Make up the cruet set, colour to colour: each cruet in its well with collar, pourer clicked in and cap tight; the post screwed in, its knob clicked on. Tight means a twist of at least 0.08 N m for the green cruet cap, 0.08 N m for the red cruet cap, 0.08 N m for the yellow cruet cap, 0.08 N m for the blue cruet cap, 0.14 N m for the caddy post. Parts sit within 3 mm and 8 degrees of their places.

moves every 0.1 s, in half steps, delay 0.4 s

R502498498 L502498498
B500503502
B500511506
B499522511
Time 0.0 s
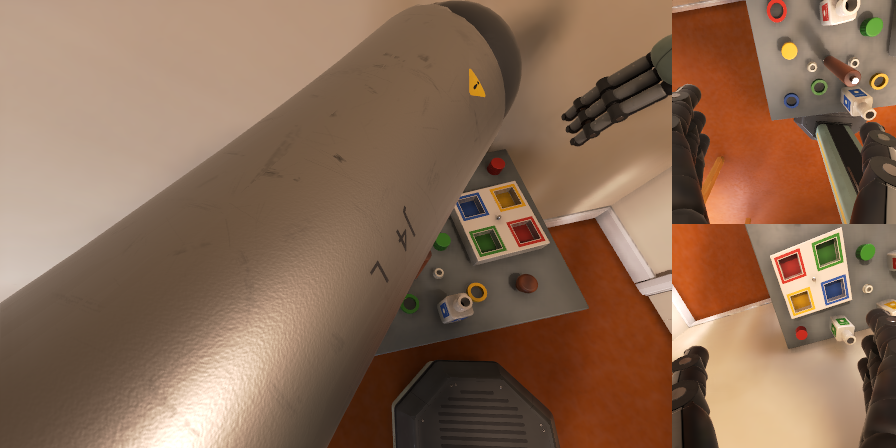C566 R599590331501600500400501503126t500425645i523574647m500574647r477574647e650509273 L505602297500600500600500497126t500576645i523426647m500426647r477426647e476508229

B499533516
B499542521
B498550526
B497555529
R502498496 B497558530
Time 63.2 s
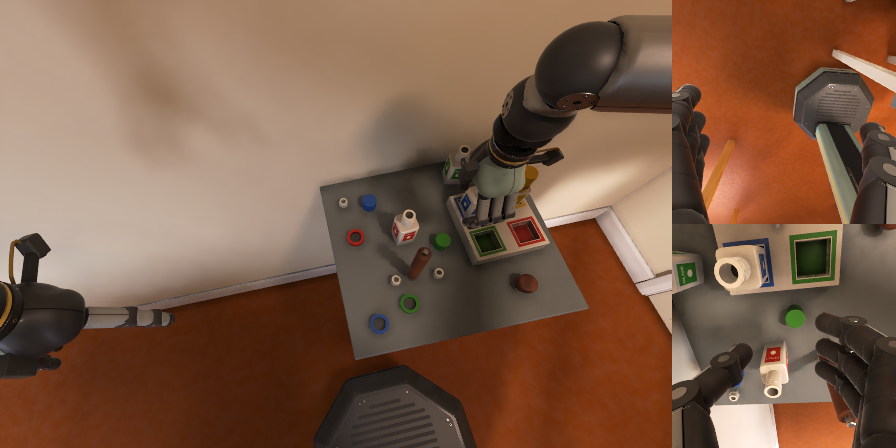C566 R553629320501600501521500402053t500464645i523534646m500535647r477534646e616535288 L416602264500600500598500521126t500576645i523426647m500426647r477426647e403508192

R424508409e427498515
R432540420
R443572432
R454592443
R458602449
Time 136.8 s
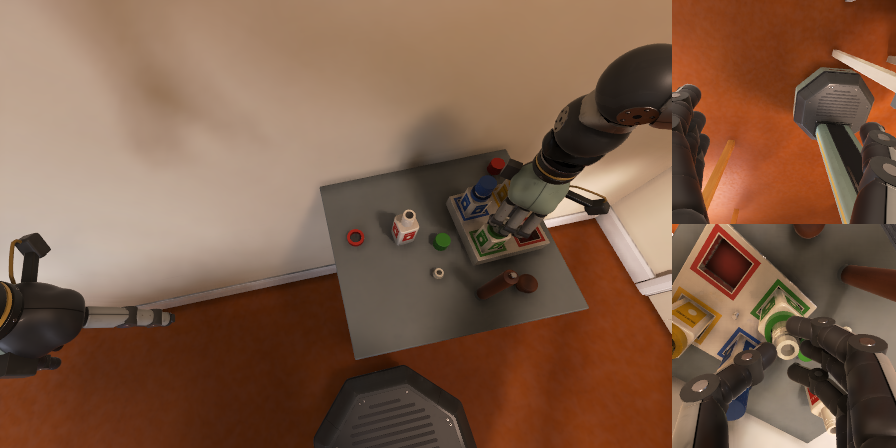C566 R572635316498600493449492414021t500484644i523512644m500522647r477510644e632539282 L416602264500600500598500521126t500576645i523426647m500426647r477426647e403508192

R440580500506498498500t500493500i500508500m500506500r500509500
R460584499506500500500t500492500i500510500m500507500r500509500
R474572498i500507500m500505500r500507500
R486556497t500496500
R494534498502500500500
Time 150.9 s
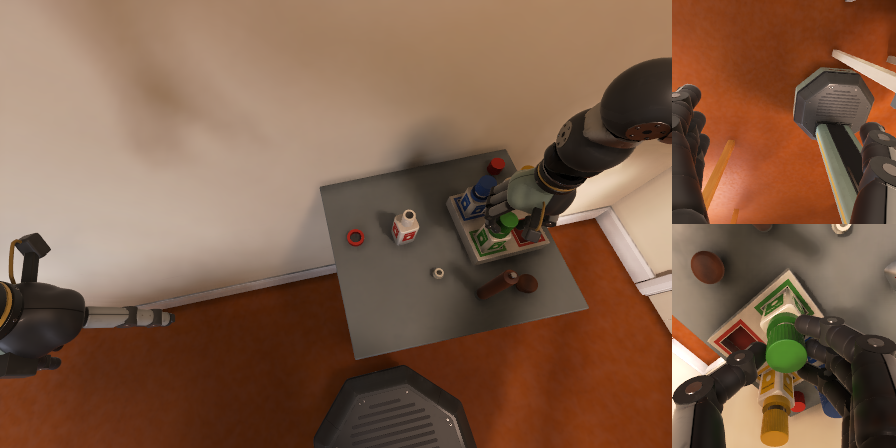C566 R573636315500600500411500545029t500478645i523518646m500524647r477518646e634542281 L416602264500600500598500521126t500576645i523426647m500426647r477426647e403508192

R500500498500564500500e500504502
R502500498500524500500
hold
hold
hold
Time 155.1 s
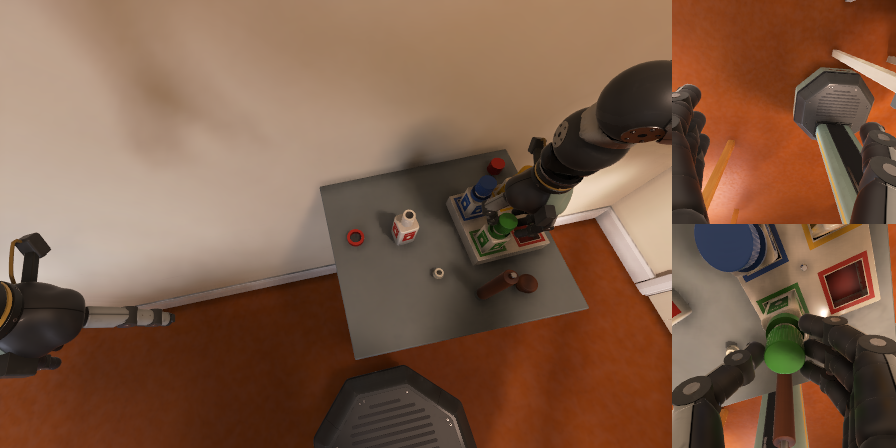C566 R572636315500600500599500489030t500475645i523520647m500524647r477520647e631535280 L416602264500600500598500521126t500576645i523426647m500426647r477426647e403508192

Rm500489497
R500498498500506502500
R500498498500546502500t500508498m500488497
R502498500500592500500i500499500r500499500
R502498500500612500500
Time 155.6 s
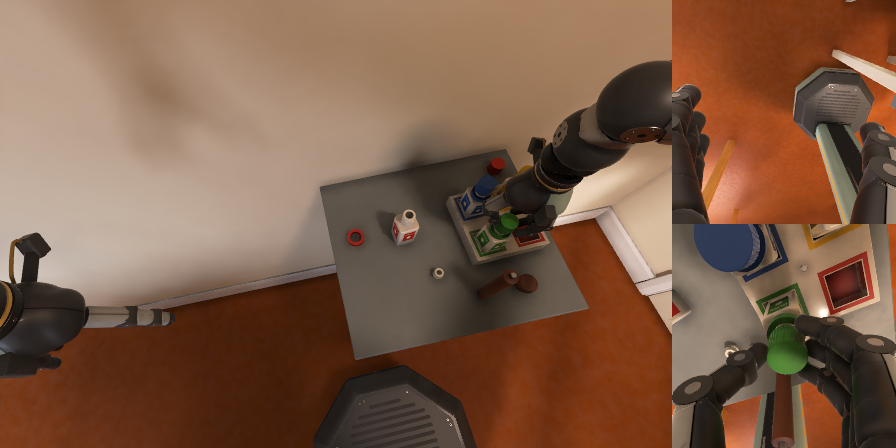C566 R572637315500600500599500489028t500478644i523517645m500525647r477517646e631535280 L416602264500600500598500521126t500576645i523426647m500426647r477426647e403508192

R502498500500614500500e502512504
R502500498500616500500
R502500498500616500500
R502500498498616502500e502510502
R502500500498614502500
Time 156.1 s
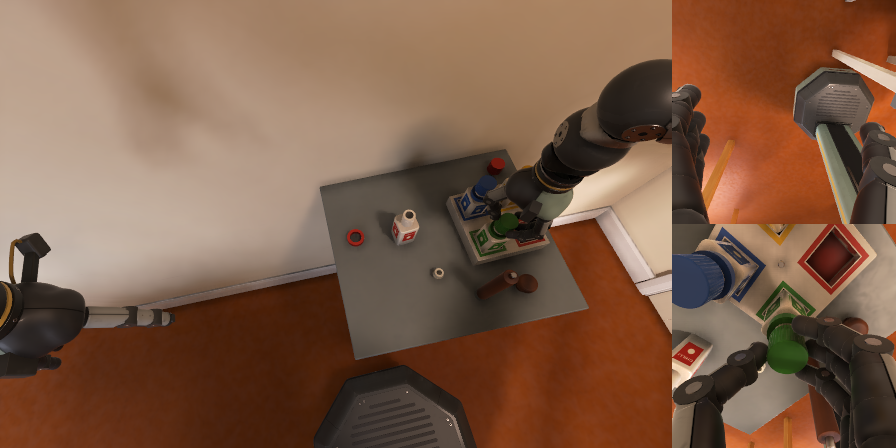C566 R572637315500600500585500447028t500479644i523515645m500525647r477515645e632538281 L416602264500600500598500521126t500576645i523426647m500426647r477426647e403508192

R502498498500614500500
R502500498500616500500
R502500498500616500500e500504502
R502500498498616500500e494486500
R502500498498614500500
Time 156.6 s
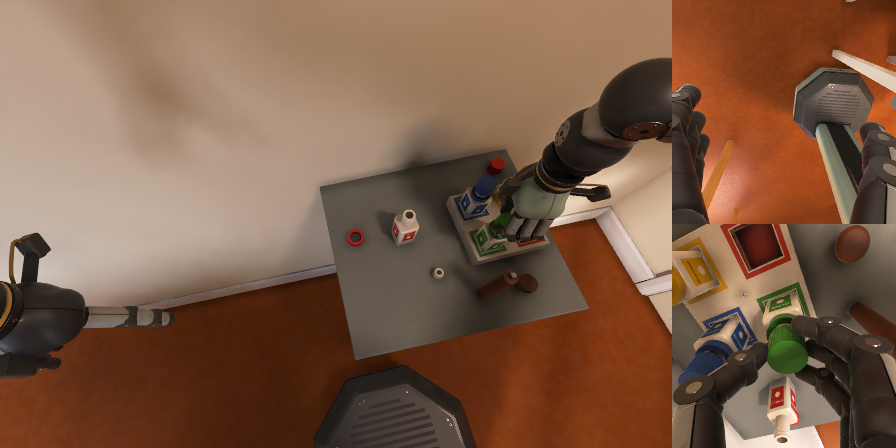C566 R573637315499600500482500402028t500479644i523515645m500525647r477515645e633541281 L416602264500600500598500521126t500576645i523426647m500426647r477426647e403508192

R500498498500616500500e500506502
R500500496500616502500
R502500496500612502500e502504500
R502500496498584500500e494488500
R500500498500554500500
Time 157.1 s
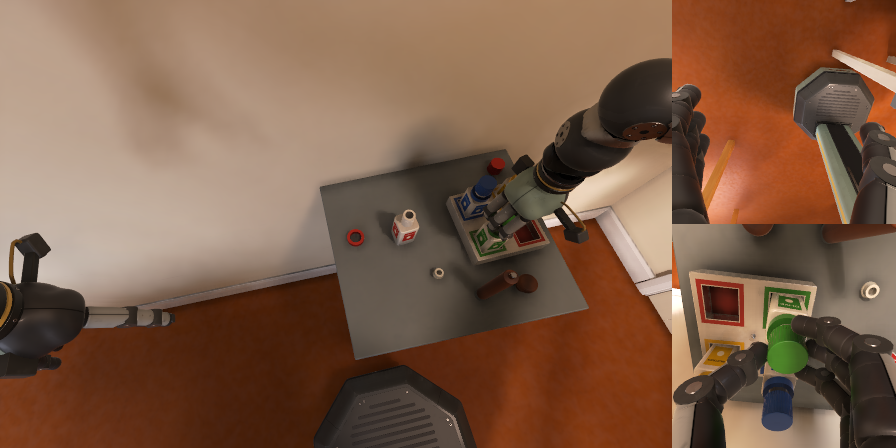C566 R573637315500600500405500469028t500479644i523515645m500525647r477515645e634541281 L416602264500600500598499521126t500576645i523426647m500426647r477426647e403508192

R500498498500542500500e496494500
R500500498500540500500
R500500498500538500500
R502498498500538500500i500499500m500487497r500499500
R502500498500540502500
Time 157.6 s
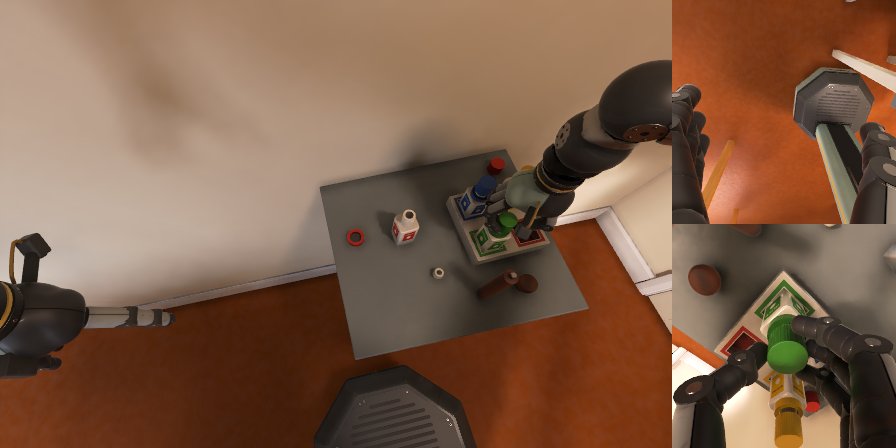C566 R573637315500600500415500552028t500479644i523515645m500525647r477515645e634541281 L416602264500600500598500521126t500576645i523426647m500426647r477426647e403508192

R502500498500540502500
R502500498500538500500
R500500498500540500500e492498505
R500500498500540500500
R502500498500538500500m500486496
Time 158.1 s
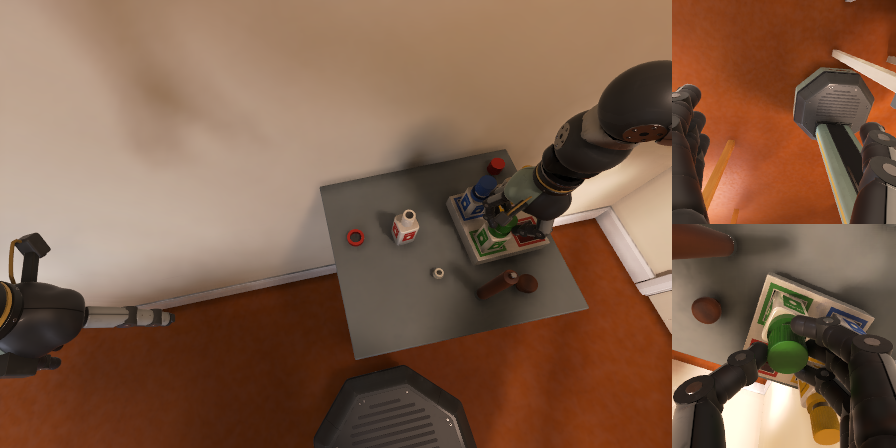C566 R573637315500600500437500578028t500479644i523515645m500525647r477515645e634542281 L416602264500600500598500521126t500576645i523426647m500426647r477426647e403508192

R502500498500528500500
R502500498500518500500
R502498498500514500500
R502498498500496500500
hold
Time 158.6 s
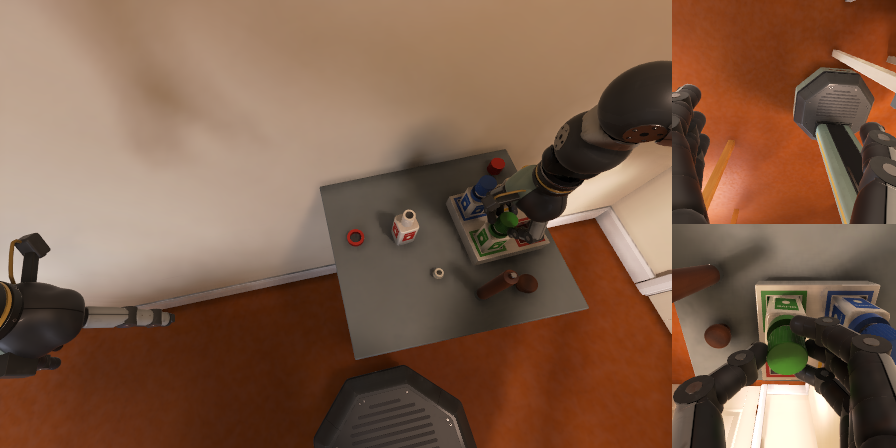C566 R572637315500600500469500595028t500479644i523514645m500524647r477515645e634543281 L416602264500600500598499521126t500576645i523426647m500426647r477426647e403508192

hold
hold
hold
Rt500505499m500492498
Rt500501500m500499500
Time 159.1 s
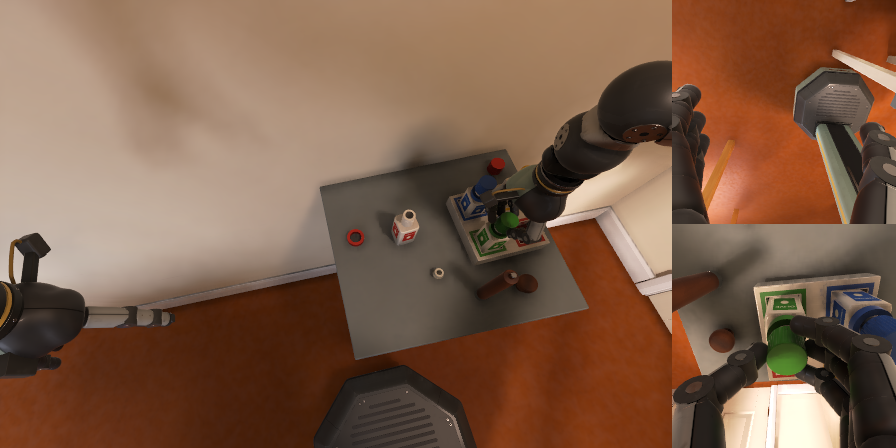C566 R572637314500600500478500597027t500479645i523514645m500524647r477515645e634543281 L416602264500600500598499521126t500576645i523426647m500426647r477426647e403508192

Rt500499500i500501500m500501500r500501500
hold
Rt500499500i500502500m500501500r500502500
R500496498t500499500i500502500m500501500r500502500
R492474501500494500500t500496500i500505500m500504500r500505500e490480501
R478454501500484500500t500491500i500511501m500506499r500511501e476456502
R452460507500460500500i500511501m500505499e453454515
R431480511500436500500t500499500i500505501m500498499r500504501e434468529
R427498513500424500500t500499500i500504501m500499500r500504500e430482533
R431506511502420500500t500496500i500506501m500503500r500506500e432488529
R437508510502420500500t500492500i500510501m500508500r500510500e435490524
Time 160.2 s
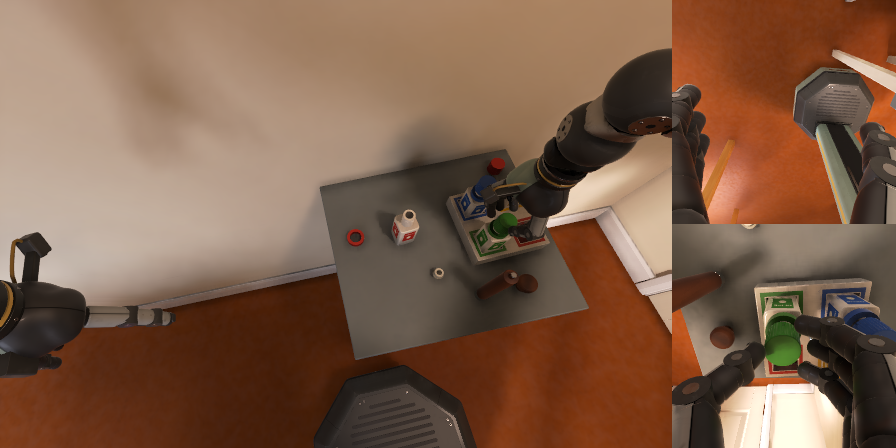C566 R570632315500600500472500596037t500474645i523519645m500529647r477520646e632538281 L416602264500600500598500521126t500576645i523426647m500426647r477426647e403508192

R442508508500422500500i500509500r500509500e435494522
R441508510500422500500m500504500e435494520
R439508510502422500500e433494517
R433510511502422500500e427494515
R431512511500428502500t500499500e425498513
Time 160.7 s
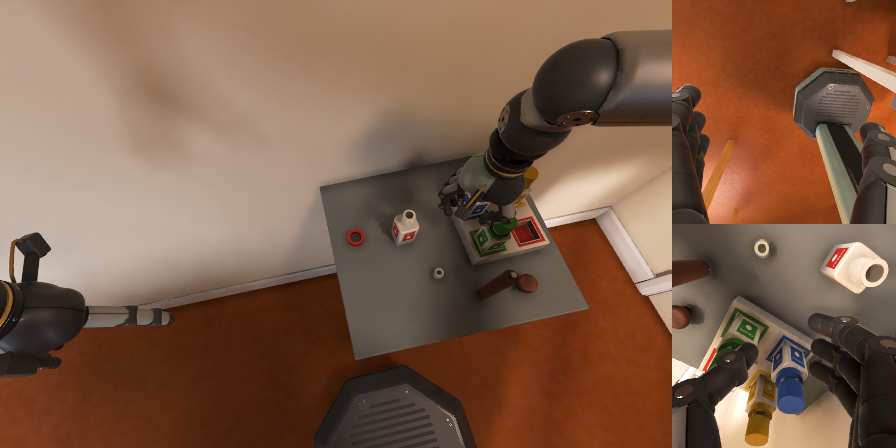C566 R552631319500600500418500557046t500468645i523530647m500532647r477530646e615533288 L415602264500600500598500521126t500576645i523426647m500426647r477426647e403508192

R445518510500446502500
R462520507502466500500
R482512501502484500500
R496504498
R502500498500500502500
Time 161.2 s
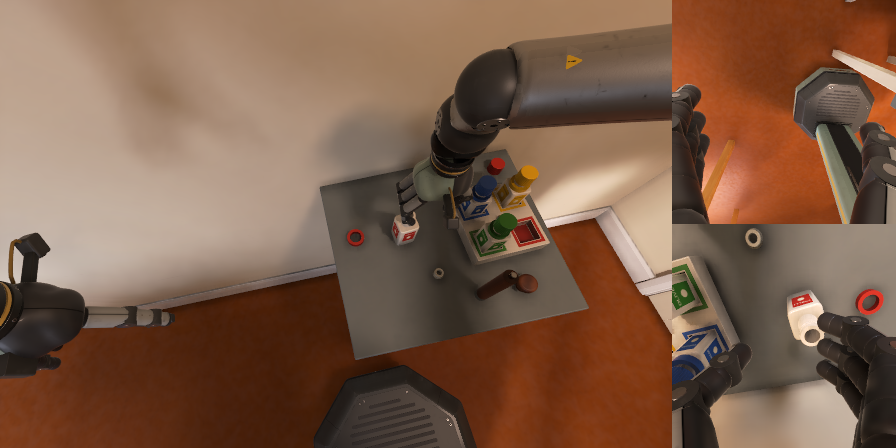C566 R536634322501600500400501494055t500463645i523536647m500536647r477536646e596531292 L416602264500600500598500521126t500576645i523426647m500426647r477426647e403508192

hold
R504502500
R504520500
R504540498
R502554498
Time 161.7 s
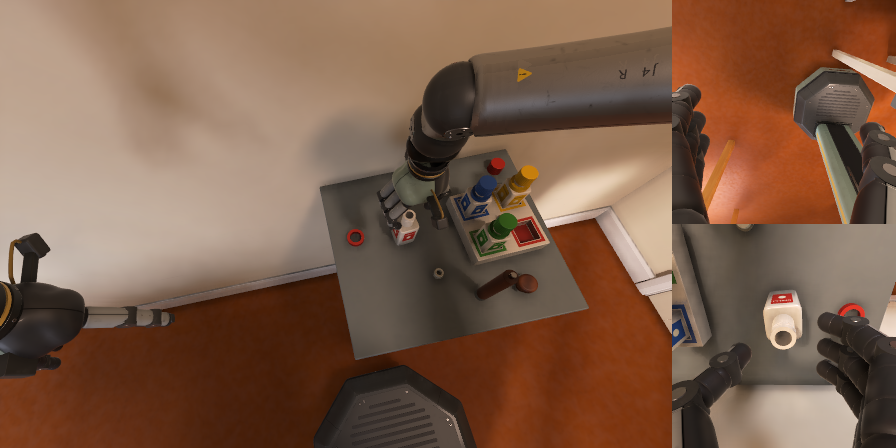C566 R528637323500600500404500472055t500463645i523536646m500536647r477536646e589532294 L415602264500600500598499521126t500576645i523426647m500426647r477426647e403508192

R502556498t500502500i500498500m500498500r500499500
R502550498500502500500t500505500i500495500m500495500r500495500
R502540498t500509500i500491500m500491500r500492500
R502524498500500502500t500505500i500495500m500495500r500490500
R502506500500498502500t500505500i500495500m500495500r500495500
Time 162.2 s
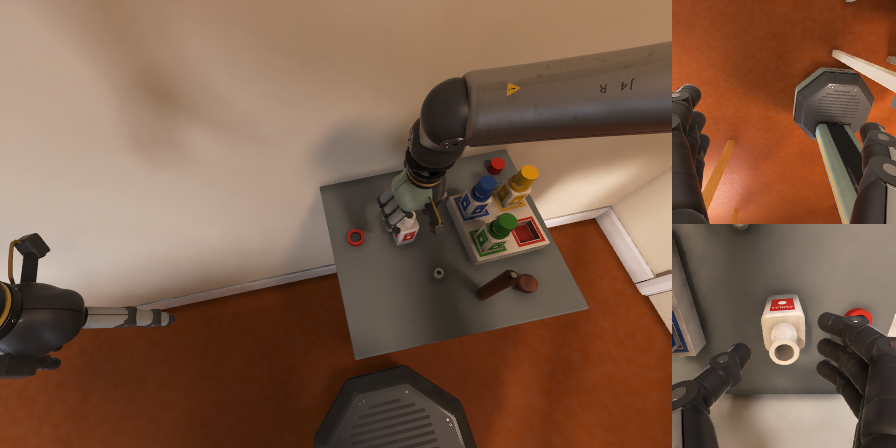C566 R528645323500600500404500472055t500463645i523536646m500536647r477536646e589537296 L415602264500600500598499521126t500576645i523426647m500426647r477426647e403508192

Rt500505500i500496500m500495500r500496500
R504498498500502500500t500504499i500499500m500498500r500501500
R502498498500500500500t500506498i500498499m500497499r500499499
Rt500508497i500498499m500495498r500498499
Rt500507498
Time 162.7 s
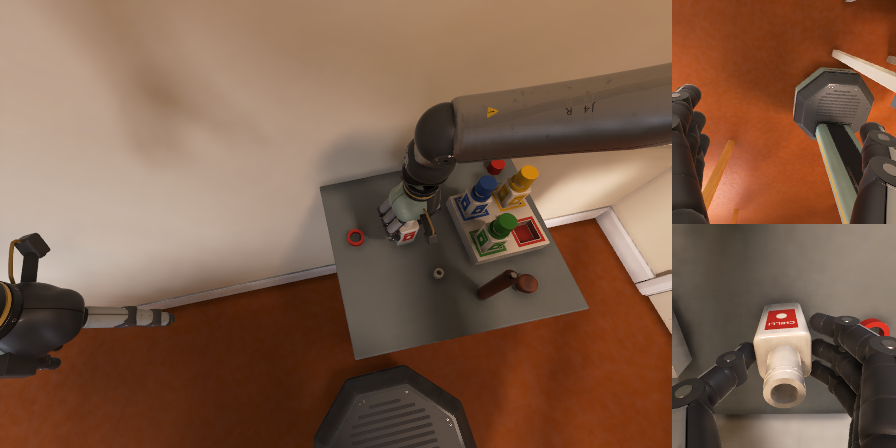C566 R528654323499600500404499473043t500469645i523529647m500529647r477527646e588543297 L415602264500600500598499521126t500576645i523426647m500426647r477426647e403508192

R502498498500502500500t500508499i500496500m500492499r500497500
Rt500507499m500492499
R504494498500498500500e494492498
R504472498i500497499
R502444500
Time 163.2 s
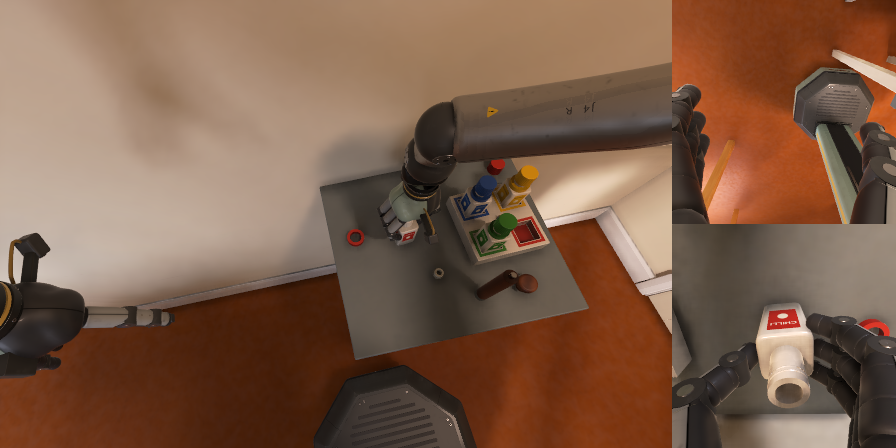C566 R528654323500600500404499472040t500472644i523527646m500530647r477526646e588543297 L415602264501600500598499521126t500576645i523426647m500426647r477426647e403508192

R506416502
R518400505
R545404517e536444474
R570416527500502500500
R584426528
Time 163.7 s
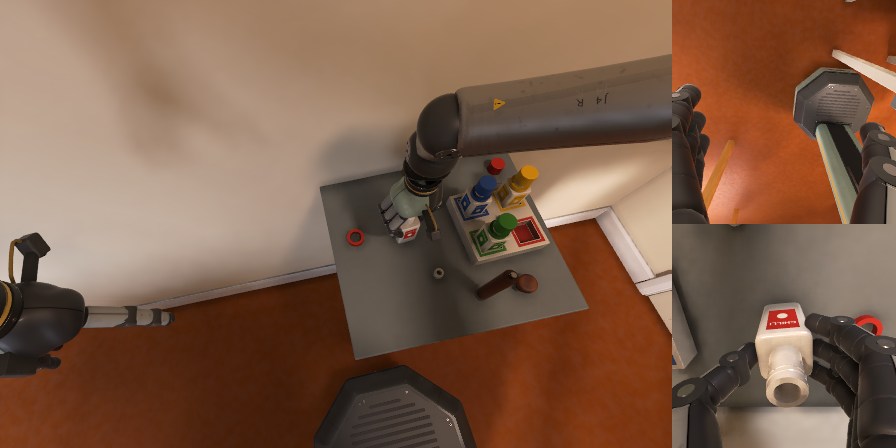C566 R528648323500600500404500472040t500472645i523526646m500529647r477525646e588539296 L415602264500600500598499521126t500576645i523426647m500426647r477426647e403508192

R592428526500502500500
R595434518500502500500
R599442509e562472464
R606462499500504498500e568484463
R611486488e576500463
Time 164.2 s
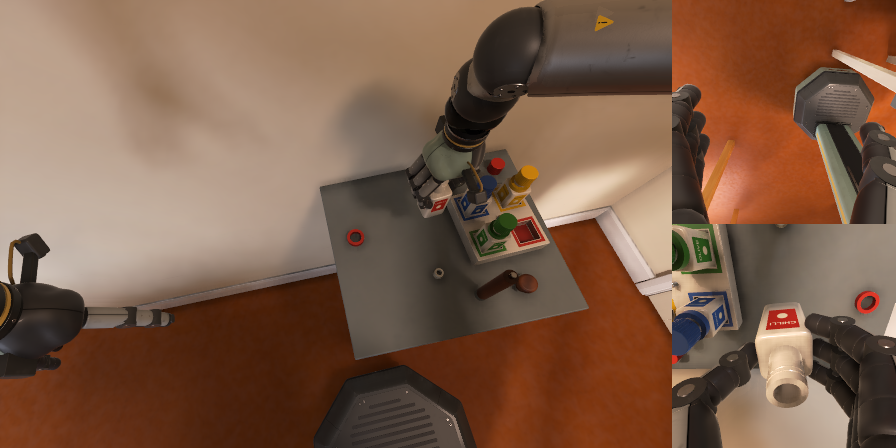C566 R542625328499600500404499473039t500472645i523526646m500529647r477525646e601526289 L415602264501600500598499521126t500576645i523426647m500426647r477426647e403508192

R609518479500504498500e578516467
R598542471e574528471
R582564468500502500500e569546479
R568582467500502500500e563564488
R556588468e552566493
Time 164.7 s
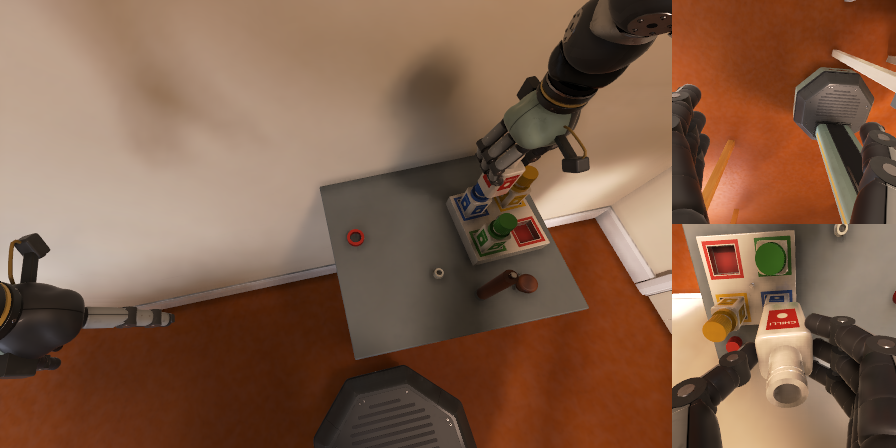C566 R566613330499600500403499475039t500472645i523526646m500529647r477525646e621521279 L415602264501600500598499521126t500576645i523426647m500426647r477426647e403508192

R542580475e540564495
R527566482e528554498
R513546489e512538503
R504522494e500520506
hold
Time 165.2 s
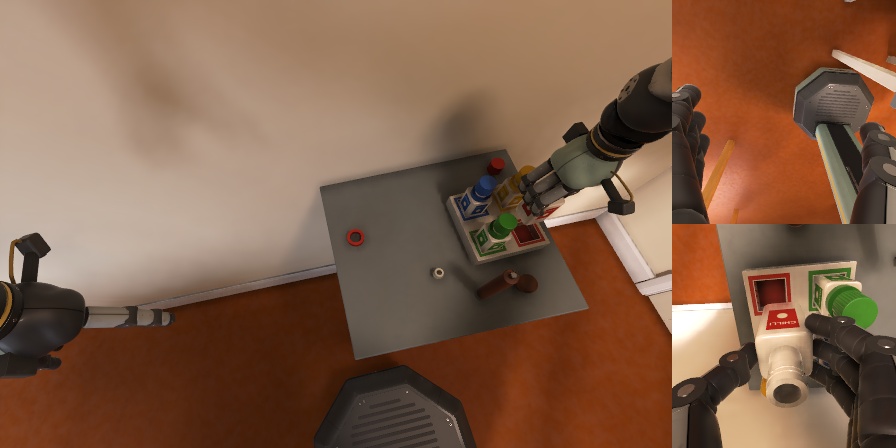C566 R590631322499600500403499477039t500472645i523526646m500529647r477525646e640534273 L416602264500600500598499521126t500576645i523426647m500426647r477426647e403508192

hold
hold
R500498498
R502502500500500502500
R502504500500500504500
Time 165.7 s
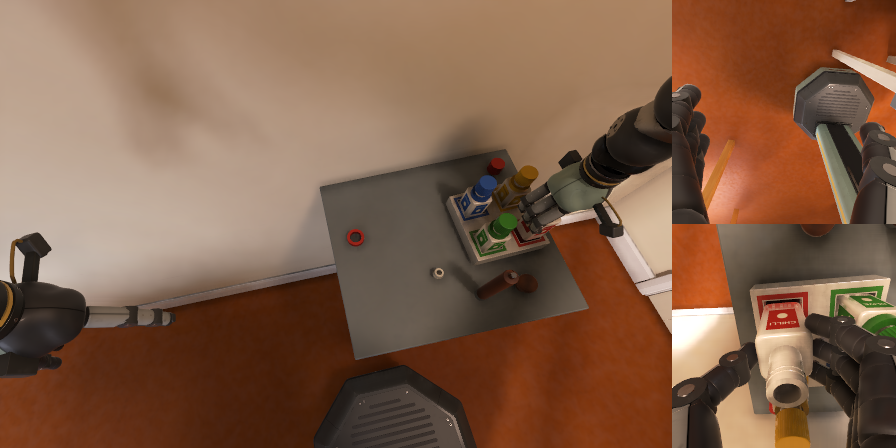C566 R594642320500600500403499477039t500472645i523526646m500529647r477525646e644543273 L416602264500600500598500521126t500576645i523426647m500426647r477426647e403508192

R502506500
R500508498
R500508498
R500508498e500512504
R502508498e500514504
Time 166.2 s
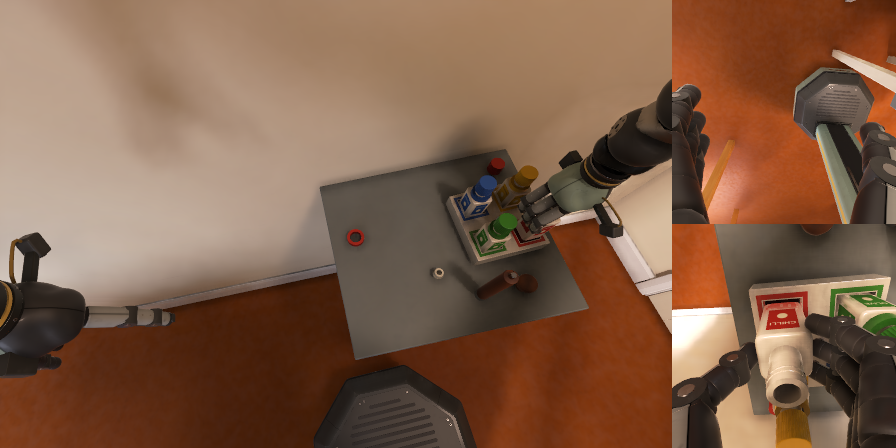C566 R594643320498600500403498477039t500472645i523526646m500529647r477525646e645544272 L416602264500600500598500521126t500576645i523426647m500426647r477426647e403508192

R502508498e500516504
R500508498
R500508498
R500508498
R500508498
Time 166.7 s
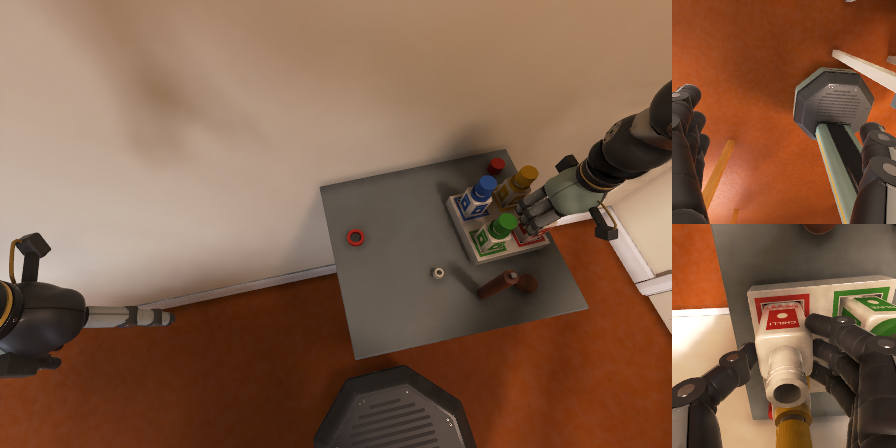C566 R594646320498600500403498477039t500472645i523526646m500529647r477525646e645546273 L416602264500600500598500521126t500576645i523426647m500426647r477426647e403508192

R500508498
R500508498
hold
hold
R500498498
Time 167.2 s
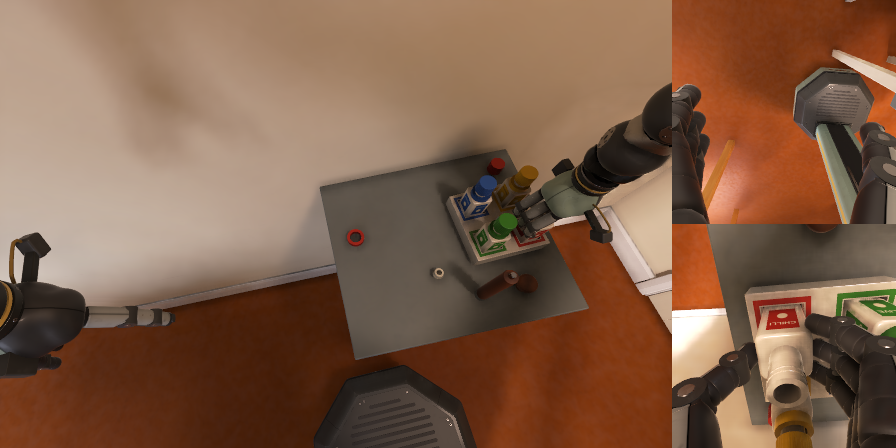C566 R594649320498600500403498477039t500472645i523526646m500529647r477525646e645548273 L416602264500600500598500521126t500576645i523426647m500426647r477426647e403508192

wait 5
R500500498500502500500t500504499i500499500m500496499r500499500
Rt500501500i500499500m500499500r500500501
R500498498500500500500t500499500i500501500m500501500r500501500
R502498498500498500500t500499500i500501500m500501500
Rt500499500i500502500m500501500r500502500
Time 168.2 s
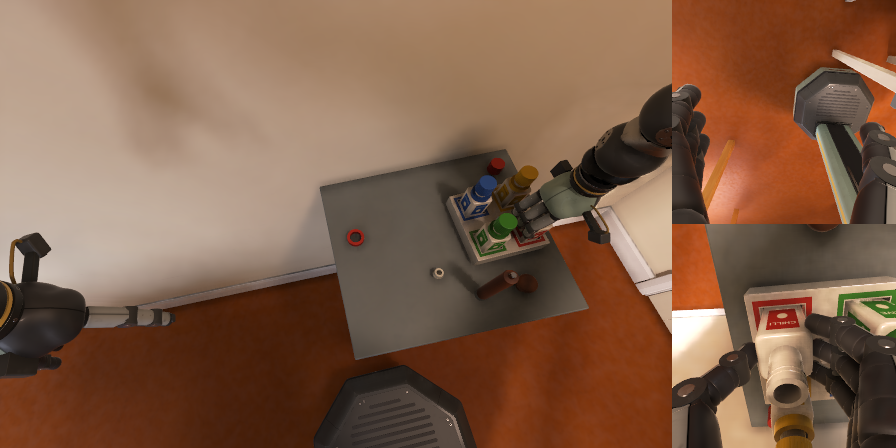C566 R594650320498600500403498477039t500472645i523526646m500529647r477525646e645549273 L416602264500600500598500521126t500576645i523426647m500426647r477426647e403508192

R500496498500502500500t500499500i500502500m500501500r500502500
R500474498t500495500i500506500m500505500r500506500
R498446498t500494500i500507500m500506500r500507500
R492420497500498500500m500504500
R478406497500492500500m500501500
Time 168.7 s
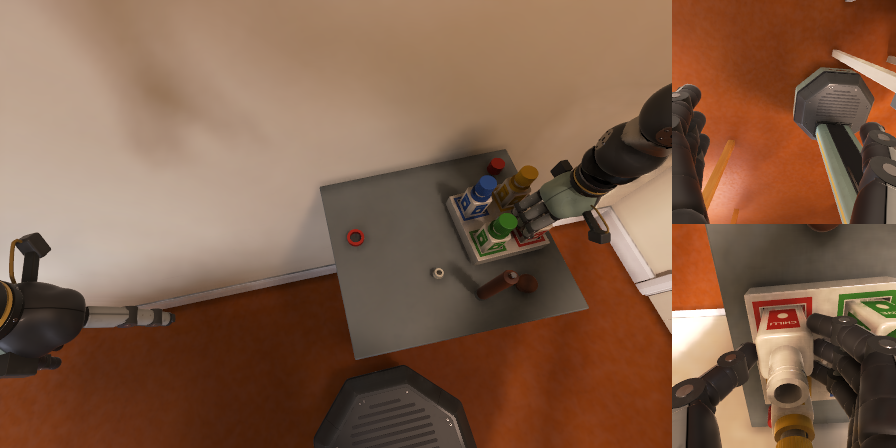C566 R594650320498600500403498477043t500470645i523527646m500531647r477527646e645549273 L416602264500600500598500521126t500576645i523426647m500426647r477426647e403508192

R446422500500482500500r500502500e465456518
R414448500500470498500e440454538
R394476501500458498500e423464551
R386498502500450498500e414476556
R388516500500448500500e411484552
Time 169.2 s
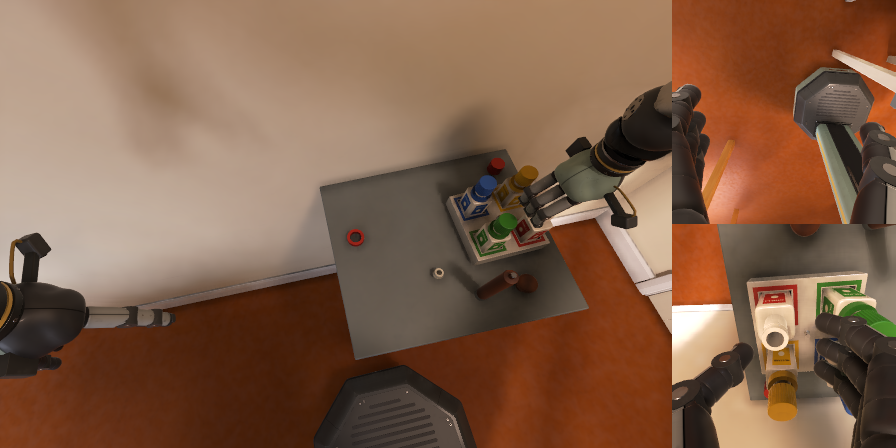C566 R591632320497600500403498474053t500465645i523534646m500535647r477533646e645544271 L416602264500600500598500521126t500576645i523426647m500426647r477426647e403508192

R390526499502450500500
R396536499502456500500
R398542499500464500500
R398546501500476502500
R398546501502488502500
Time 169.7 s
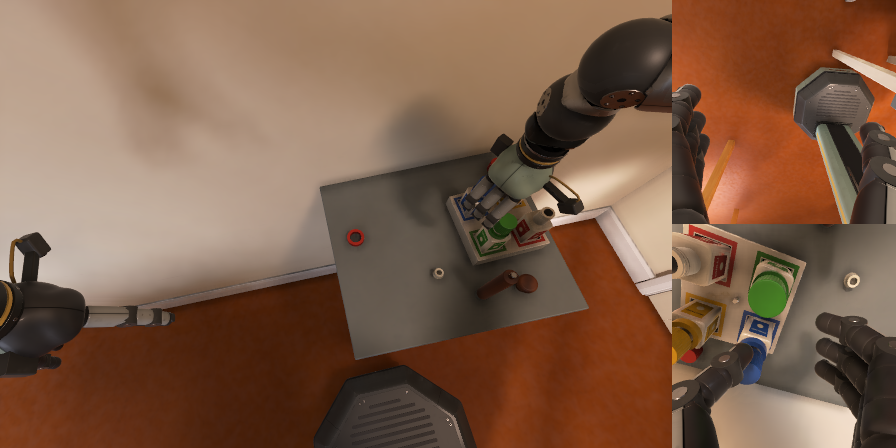C566 R562630321499600499423499437053t500464645i523534646m500535647r477534646e625535284 L416602264500600500598500521126t500576645i523426647m500426647r477426647e403508192

R400546499e399526525
R400544499
R400544501
R402546501
R408546500
